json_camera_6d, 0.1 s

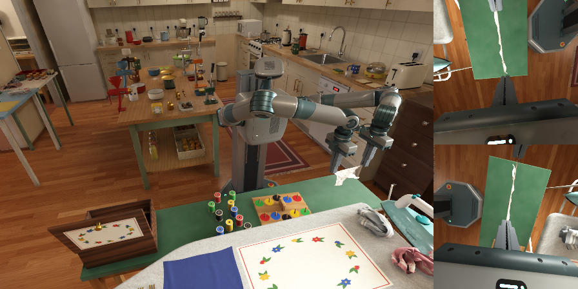R 534 116 1081, 5 84 54, 29 51 -81, 2. L 704 90 1121, 1 84 54, -30 -51 81, 2. Base. Camera 1633, -3 -84 -54
{"right": {"position": [0.534, 0.116, 1.081], "rotation": [0.956, -0.194, 0.219, 0.289, 0.506, -0.813], "gripper": 0.002}, "left": {"position": [0.704, 0.090, 1.121], "rotation": [-0.954, 0.167, -0.249, -0.299, -0.510, 0.806], "gripper": 0.002}, "base": [0.000, 0.000, 0.000]}

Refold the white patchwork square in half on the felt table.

{"right": {"position": [0.539, 0.130, 1.100], "rotation": [0.957, -0.188, 0.220, 0.287, 0.505, -0.814], "gripper": 0.000}, "left": {"position": [0.716, 0.102, 1.142], "rotation": [-0.954, 0.175, -0.243, -0.299, -0.511, 0.806], "gripper": 0.000}, "base": [0.000, 0.000, 0.001]}
